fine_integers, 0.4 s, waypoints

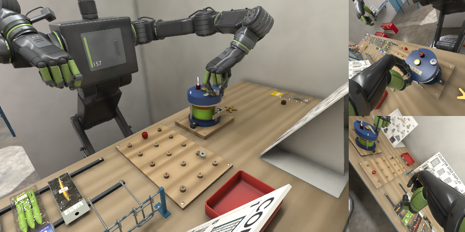R 385 -242 233, 0 1 -100, 91 42 1, 13, tips 18 27 106, 18 67 108, 6 43 74, -10 40 66, -22 39 60. L 542 158 147, -1 1 -100, 50 87 1, 15, tips 14 -33 124, 25 -62 125, 7 -63 125, -10 -43 56, -22 -41 51. Base. Camera 920 -343 408, -67 55 -49, 66 75 -7
38483,-24206,23328,-16925,-26466,-95,1343,1770,2683,10638,1752,6716,10806,642,4337,7399,-1001,4028,6614,-2164,3871,5966,54182,15830,14742,-8086,-30248,-157,1453,1400,-3287,12433,2516,-6161,12504,659,-6319,12495,-982,-4307,5568,-2156,-4142,5109,0,0,0

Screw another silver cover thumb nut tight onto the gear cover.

38393,-24037,23378,-16753,-26482,8,1429,1762,2608,10646,1719,6772,10804,643,4370,7361,-1003,4017,6576,-2122,3882,5897,54104,16129,15564,5443,-30932,-183,1798,1394,-3052,12434,2436,-6281,12476,659,-6419,12495,-993,-4330,5526,-2090,-4056,5188,5,18,4
